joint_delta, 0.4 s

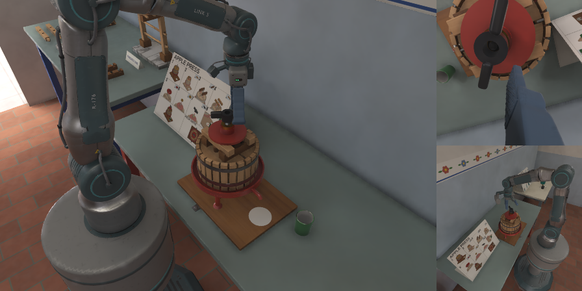R joints -1 5 112 0 63 33, 460 11 342, 0 0 -100, 52 85 0, 90. Torso joints 102. Base. Camera -19 -646 904, 40 63 -66, 84 -55 -2

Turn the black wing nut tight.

R585459549501489415500 B500500500
